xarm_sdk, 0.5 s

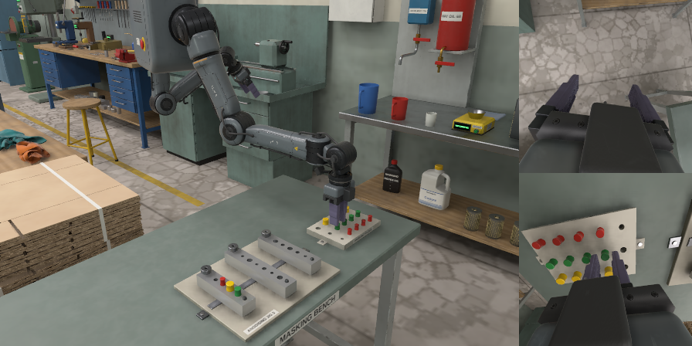R 309 -667 873, 0 0 -100, -94 -33 0, 25. L 430 202 1084, 57 0 -82, 0 -100 0, 94. Base. Camera -405 -1616 1526, 40 83 -39, 90 -44 -2
right.set_servo_cartesian([309.0, -667.1, 873.1, 179.8, -0.1, -70.7])
right.set_gripper_position(226)
left.set_servo_cartesian([429.8, 201.8, 1084.5, -179.9, -34.4, 0.2])
left.set_gripper_position(850)
base.move(0.0, 0.0, 0.0)

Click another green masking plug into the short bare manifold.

right.set_servo_cartesian([309.6, -667.2, 852.4, 179.8, -0.1, -71.2])
left.set_servo_cartesian([429.7, 202.1, 1084.5, -179.9, -34.4, 0.2])
base.move(-0.1, 0.0, 0.0)
